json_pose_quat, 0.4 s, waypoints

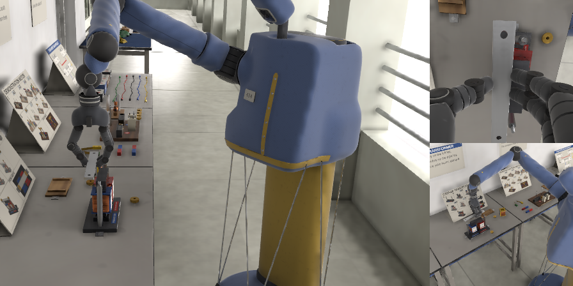R 820 -81 183, -1 -1 -100, -81 59 0, 22, tips 0 -22 175, 15 21 177, -15 22 177. Base. Camera 1589 1279 780, -65 -69 -33, -74 68 4
{"arm": {"position": [0.820, -0.081, 0.183], "rotation": [0.004, 0.455, -0.891, 0.001], "gripper": 0.022, "thumb": [0.000, -0.022, 0.175], "index": [0.015, 0.021, 0.177], "middle": [-0.015, 0.022, 0.177]}, "base": [0.000, 0.000, 0.000]}

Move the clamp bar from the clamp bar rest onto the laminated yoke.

{"arm": {"position": [0.813, -0.074, 0.182], "rotation": [0.002, 0.455, -0.890, -0.001], "gripper": 0.007, "thumb": [0.000, 0.004, 0.163], "index": [0.015, 0.000, 0.168], "middle": [-0.015, 0.001, 0.169]}, "base": [0.000, 0.000, 0.001]}
